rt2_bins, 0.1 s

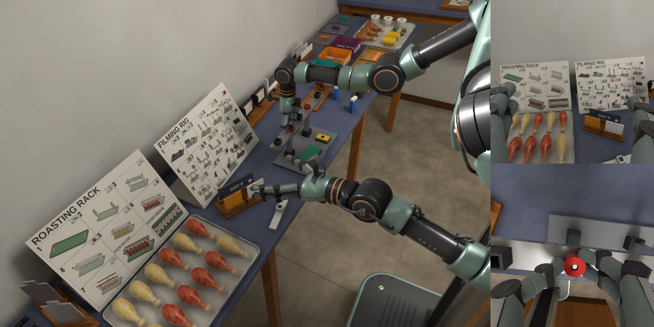R 622 -184 167, 0 0 -100, 12 -99 0, 17, tips 0 -17 144, 12 15 145, -12 18 146. L 452 239 383, 98 -7 -18, -10 -99 -11, 126, tips 0 75 145, 12 -74 147, -12 -74 147. Base. Camera 157 747 1000, 43 -58 -69, -86 -51 -11

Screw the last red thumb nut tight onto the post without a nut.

0 128 128 128 128 128 128 213 128 127 128 128 129 128 128 128 128 128 128 128 128 128 128 0 128 128 128 128 128 128 128 128 128 128 128 128
